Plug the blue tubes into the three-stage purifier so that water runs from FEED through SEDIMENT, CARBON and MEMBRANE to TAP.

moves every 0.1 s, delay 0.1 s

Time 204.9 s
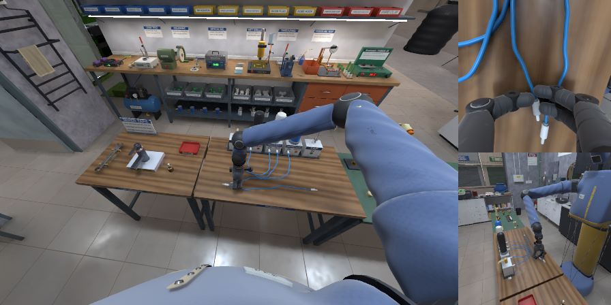C547 R516711384500600500494500400002t500488657i515507659m485518657e606569366

Rt500480502i500522501m500512503
Rt500480503i500522502m500513504
Rt500490501i500511501m500512503
Rm500510502
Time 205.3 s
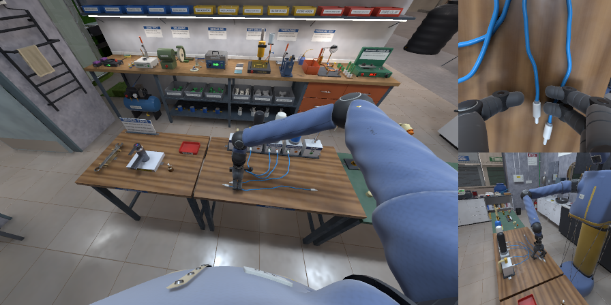C547 R516711384500600500494500400036t500469659i515529660m485527659e606569366

Rt500496502i500498499m500502501
Rt500506500i500491497m500491498
Rt500515495i500484493m500483494
Rt500521490i500480492m500477492
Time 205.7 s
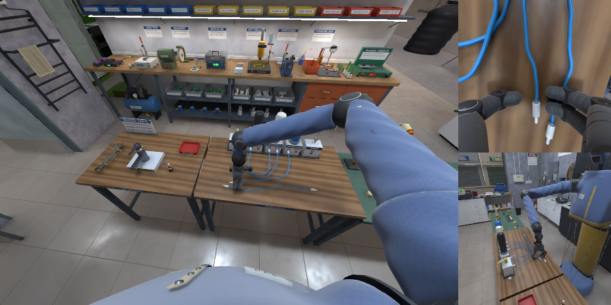C547 R516711384500600500494500400034t500470659i515526658m485527659e606569366

Rt500495500i500508503m500508503
Rm500517507
R499498499t500486505m500519506
Rm500514504
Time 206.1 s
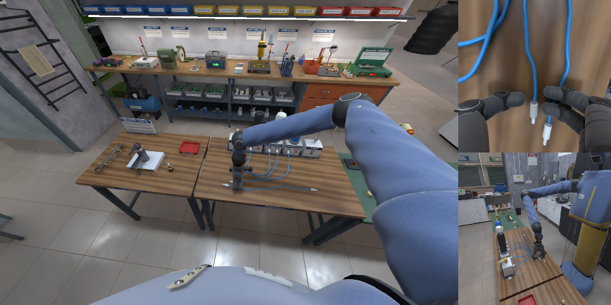C547 R516711384500600500494500400036t500469658i515528660m485528659e606569366

Rm500510502
Rm500507502
hold
Rm500503502
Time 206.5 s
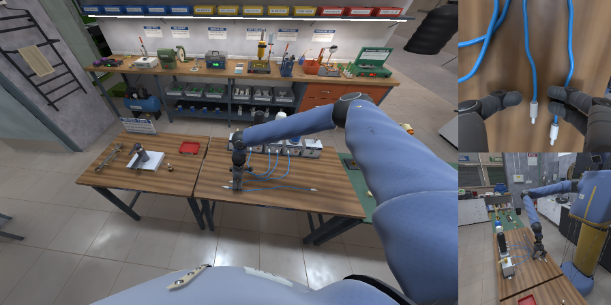C547 R516711384500600500494500400042t500467658i515530660m485535660e606569366

Rt500501500m500502502
R499497499m500501501
R499493498m500500501
R499486498m500499501
R499478499m500497499
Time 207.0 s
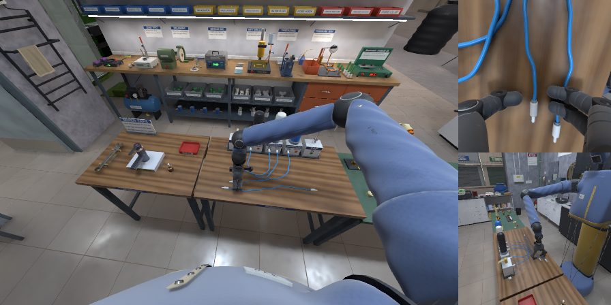C547 R516710384500600500494500400042t500468658i515530660m485535661e607569366

R500478499m500496499
R500485499
R499491500m500498499
hold
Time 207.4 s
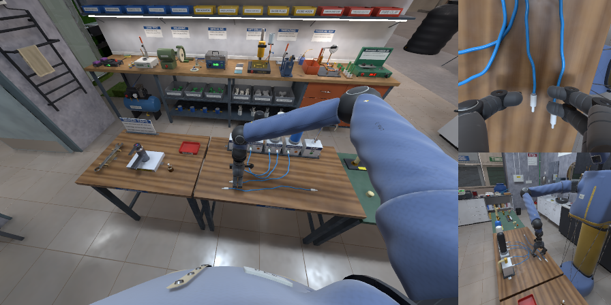C547 R516703384500600500494500400040t500468658i515530660m485532661e608564366

hold
hold
hold
R497505499t500505500i500495500m500495500
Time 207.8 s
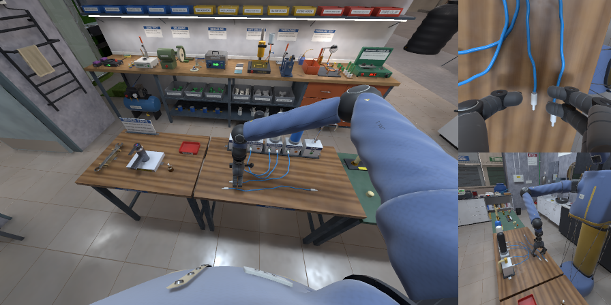C547 R516702384500600500494500400039t500468658i515530660m485531660e608563366

R495512499500499500500e492507502
R496517499i500495500m500495500
R497518500t500503500i500495500m500495500
R498517499i500495500m500495500
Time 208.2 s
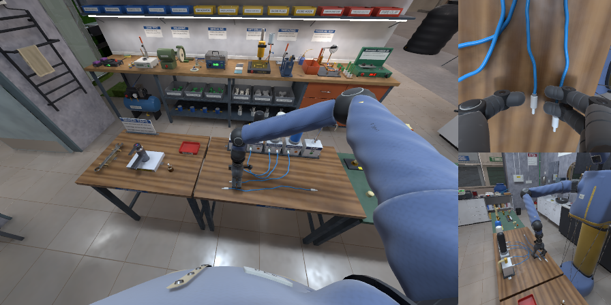C547 R515708384500600500495500400030t500473659i515525660m485526660e606566367

R499512498t500502500i500495500m500495500
R499506499t500503500i500495500m500495500
Rt500503500i500495500m500495500
Rt500504500i500496500
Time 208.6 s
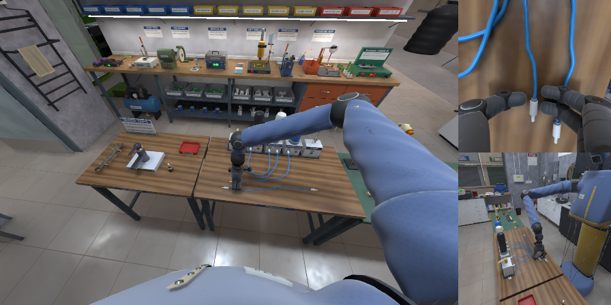C547 R514712384500600500495500400021t500476658i515519660m485520660e605570367

Rt500504500i500496500m500496500
R499501500t500504501i500496501m500496501
R500500500t500504501i500496501m500496501
Rt500504500i500495500m500495500
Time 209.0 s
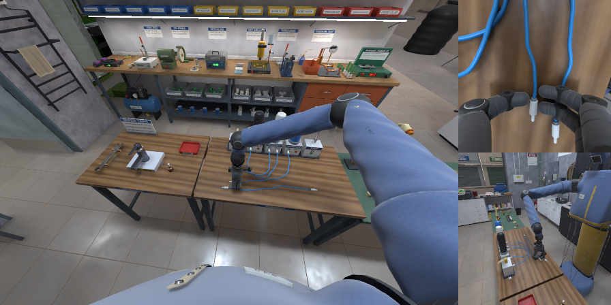C547 R514712384500600500495500400013t500480658i515515660m485517660e605570367

R500499499t500504500i500495500m500495500
R499499499t500504500i500495500m500495500
Rt500499500i500495500m500500499
Ri500494500
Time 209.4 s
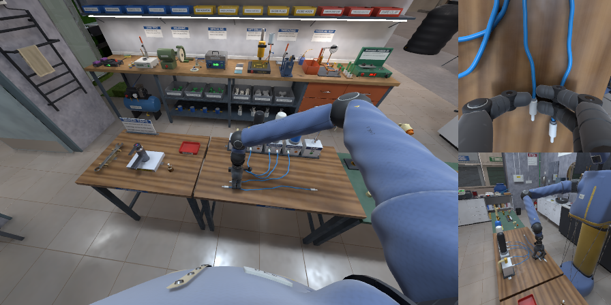C547 R514711384500600500495500400006t500483659i515510661m485514661e605569366

Ri500494499m500500499
Ri500494499
Rt500506498i500497498m500497499
Rt500514492i500491494m500490495
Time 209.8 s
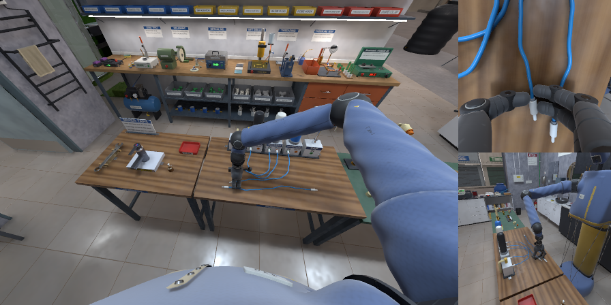C547 R514711384500600500495500400006t500481659i515506660m485515660e605569366

Rt500522486i500485489m500483491
Rt500523485i500482488m500481490
hold
R500496500
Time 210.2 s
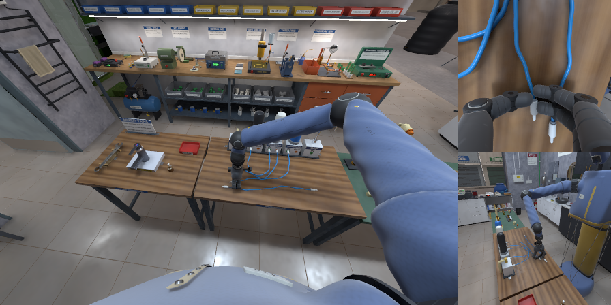C547 R514712384500600500495500400001t500486658i515506660m485513659e605570366

R501491501
R503485503500503499500t500519487i500483489m500483491
R506481506500508500500t500517489i500485491m500485492
R510479508500512500500t500515491i500486492m500486493
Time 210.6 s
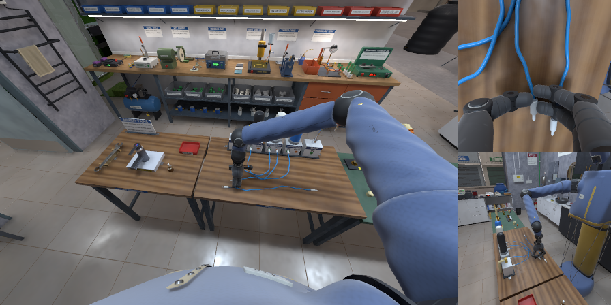C547 R516707385500600500492500400001t500486658i515506660m485513659e606567366

R514480510501516500500m500487493
R514482513501518500500e513490496
R516484514500520499500t500516490m500486493e512492496
R516487514500519499500t500517490i500485491
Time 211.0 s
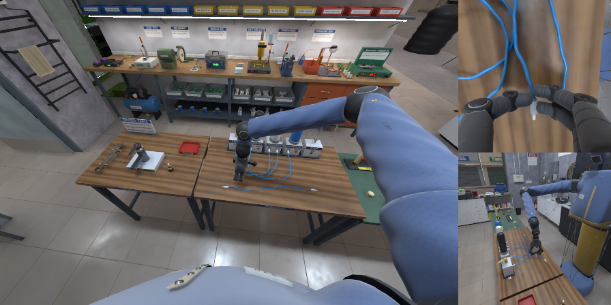C547 R523699391500600501464501407001t500486658i515506660m485513660e614562364

R515491513501519500500t500517489m500485492
R515493513501519500500t500518489i500484490m500484492
R515494513501519500500t500518488m500484491
R514495514501519500500t500519488
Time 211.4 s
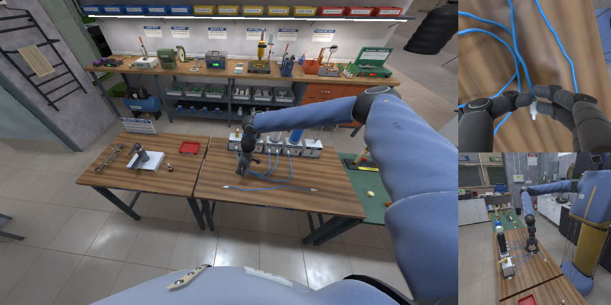C547 R529696396500600502442501419001t500486658i515506661m485513660e618562362

R514495514501519500500i500483489m500483491
R514497513501519500500t500519487
R513497514501519500500t500520486m500482490e508501496
R513498514501518500500i500482488
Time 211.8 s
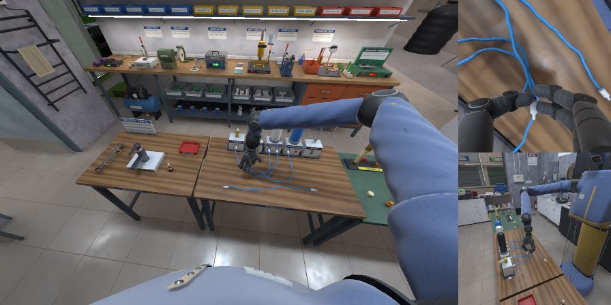C547 R535695403500600503421502439001t500486658i515506661m485513660e623564360

R513498514501519500500t500521486
R513499514501519500500i500481488
R513500514501518500500t500521485i500481487m500481489
R512501516501519501500t500522485
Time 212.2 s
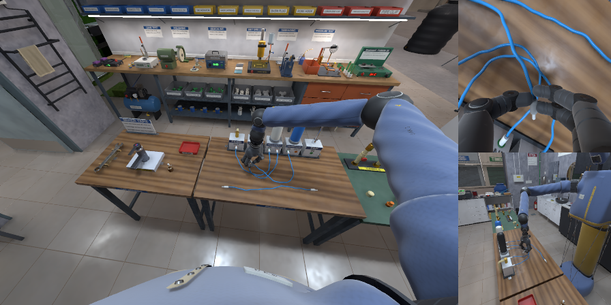C547 R541695409501600504407502463001t500486658i515506661m485513660e626564358

R512501516501519501500i500480487m500480489
R513501517501519500500t500522484
R512501518501519500500e500505499
R511503520501519501500t500523484e498506500
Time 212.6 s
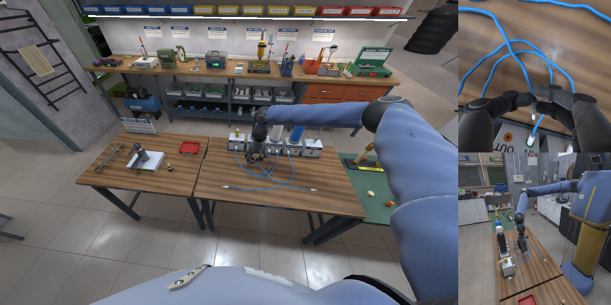C547 R547696417501600504400501491001t500486658i515505661m485513660e627567357

R511504522501519501500
R510505522501517500500m500480488
R508505521502515500500i500480486
R505504517502511500500
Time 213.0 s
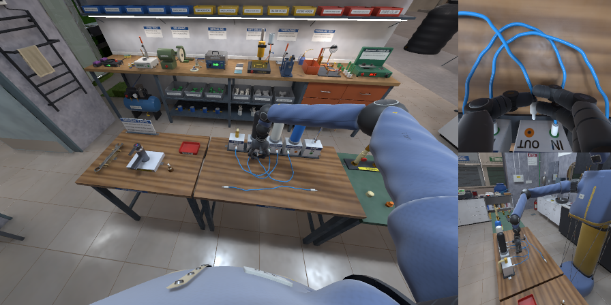C547 R552699427501600505402500518000t500486659i515505661m485513660e626571357

R503503513501507500500
R501501509501504500500
R501501507
R500500504
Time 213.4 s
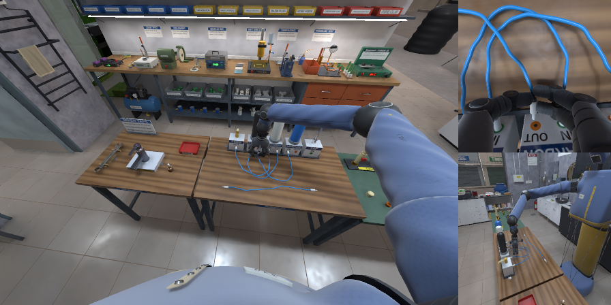C547 R554701433501600506404499528000t500486659i515505661m485513660e624573358

R499499501500500500500
hold
hold
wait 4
R502498505500495500500
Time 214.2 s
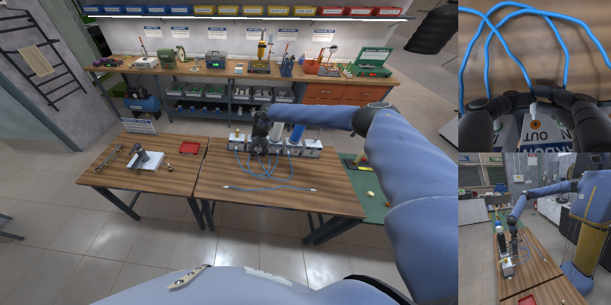C547 R554701433501600506404499528000t500486659i515505661m485513660e623573358

R504498510500490500500
R503500510
R500503507500497499500
R499504505
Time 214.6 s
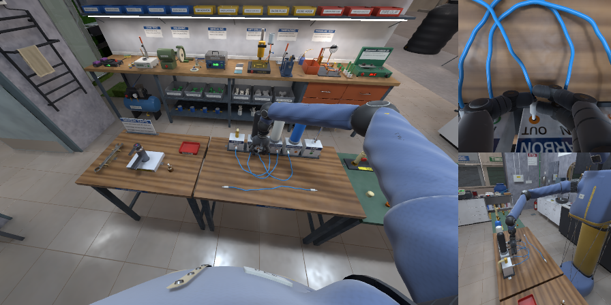C547 R555701437500600506402499519000t500486659i515505661m485513660e621573359

R499503505
R500500505
R500497505501500500500
R500497504
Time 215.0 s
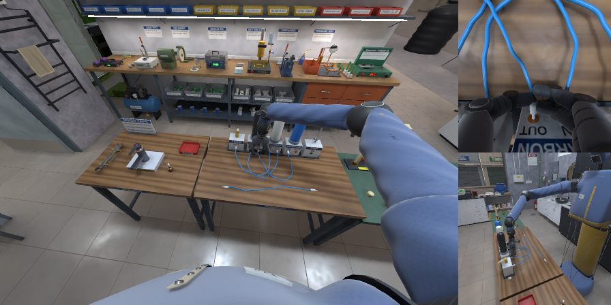C547 R555703439501600505402500518000t500486659i515506661m485513660e620574360

hold
R500498503
hold
R500498503
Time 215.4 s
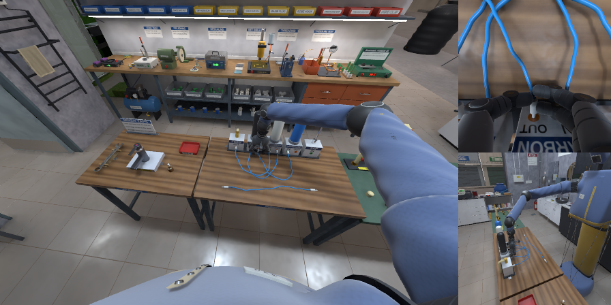C547 R555703440501600506402500518000t500486659i515506661m485513660e619574360

R501497507e493498504
R501497511
R501497513
R501496515
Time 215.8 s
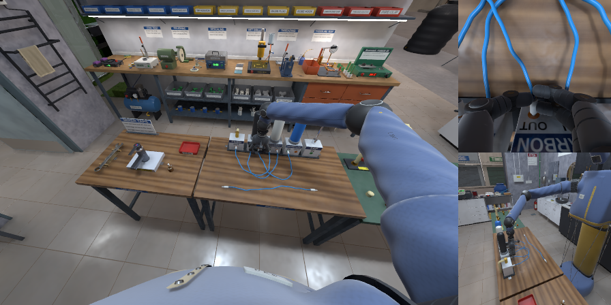C547 R555702442501600506402500518001t500486658i515506661m485513660e618573361

R501497513
R501498510
R500498505
R500498500
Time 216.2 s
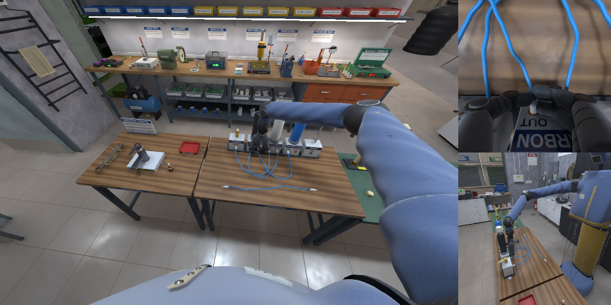C547 R556702444501600506402500518001t500486658i515506661m485513660e617573362

R500499498
R499499497
hold
hold
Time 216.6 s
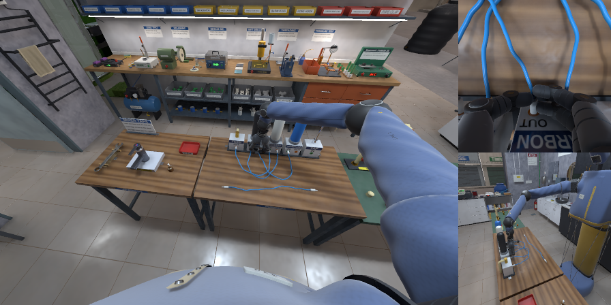C547 R555702442501600506402500518001t500486658i515506661m485513660e618573360

R499499500
R499498501
hold
R500499501
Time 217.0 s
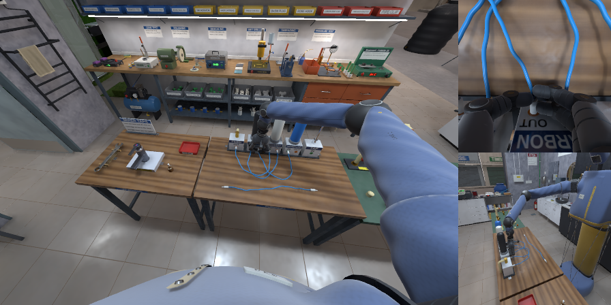C547 R555702442501600506402500518000t500486659i515506661m485513660e618573361

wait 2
R500499500t500520486i500484488m500483490
R499497498t500505496i500500495m500497496
R500492495t500489500i500518499m500512499
R502485490501501500500t500482501i500522500m500517500
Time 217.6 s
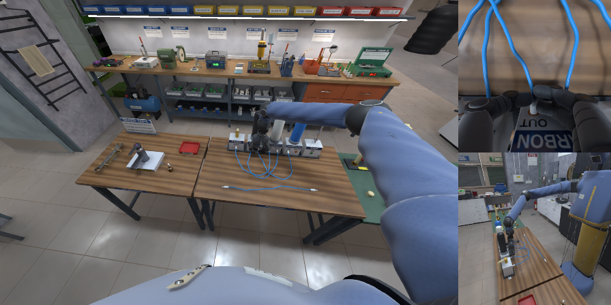C547 R556701441501600506402500518006t500485658i515511660m485515659e619572360

R509478480504503500500t500481501i500522500m500518501
R515476472507505501500t500490501i500512500m500510501e541488480
R520479467510508501500t500497500m500503500
R521485466512511502500
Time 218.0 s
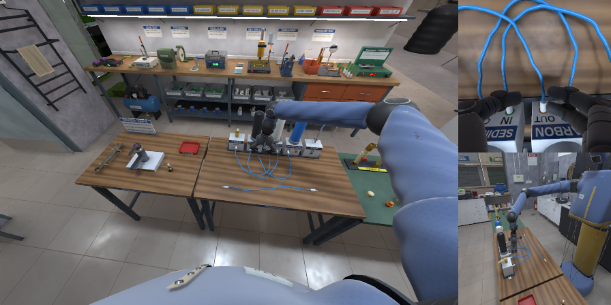C547 R562692432501599516403497526041t500467659i515531660m485531660e636567352

R522490466512514503500
R522492468511515503500i500499500
R522494469511515503500
R523495468510515504500e536503465
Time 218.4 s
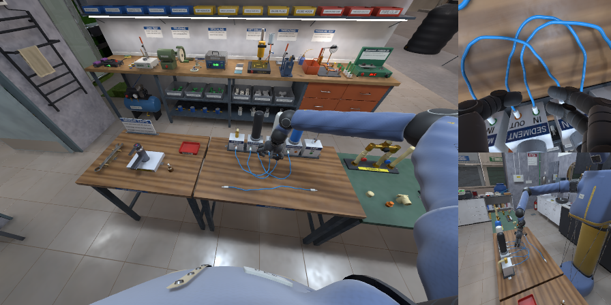C547 R570689420502595531410488542040t500468659i515531660m485531660e651568340

R524497467508516505500e534505464
R525497468507517505500e531505465
R525499469505518505500
R525499470503518506500
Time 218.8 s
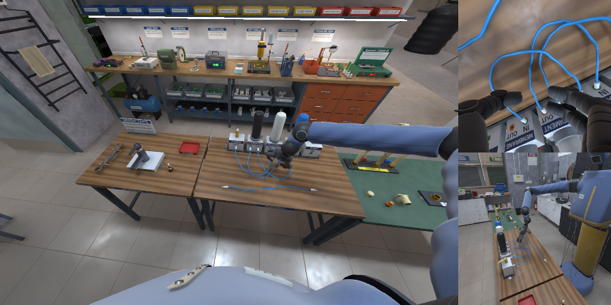C547 R581688407505591542424476561040t500468659i515530660m485531660e666570326

R525501470501517506500
R526501471499517506500
R525502473496517506500
R525503474493517506500e512495482
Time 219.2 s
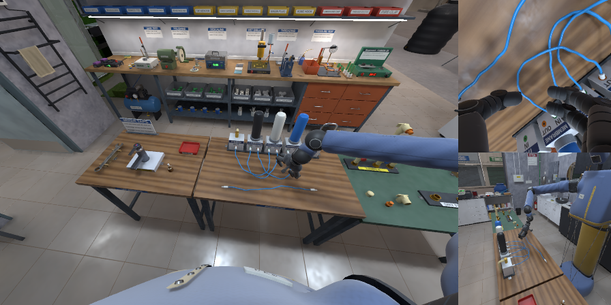C547 R593689395507591541445469578040t500468659i515530660m485531660e675571313

R524503476492516505500
R525504477491516505500
R525506477490516506500
R528507476489516506500
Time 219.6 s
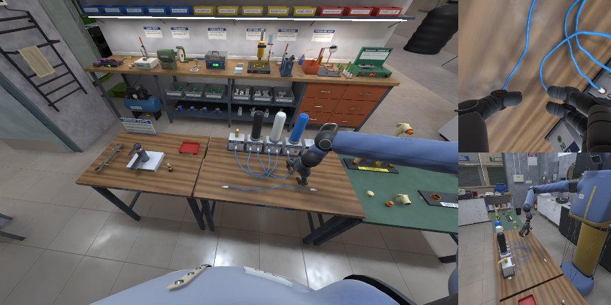C547 R605692383507596526472477593040t500468659i515530660m485531660e682569303

R528508478490515505500
R529510480490514505500
R530514481489514505500e505499489
R529516484489512504500
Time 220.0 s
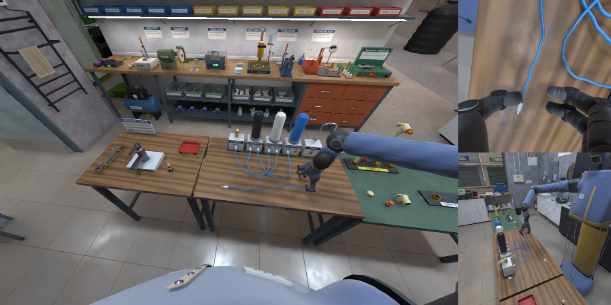C547 R616696375504599512492489599040t500468659i515530660m485531660e685569298

R523515490492509503500
R517513495494506502500
R511509498497503501500
R506505500
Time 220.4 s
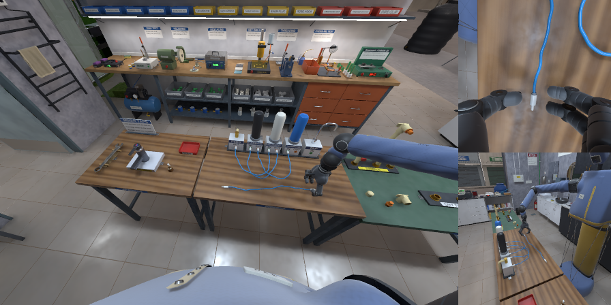C547 R626703371500600500504500600040t500468659i515530660m485531660e686570295

hold
hold
hold
R498504499500502500500t500505500i500495500m500495500
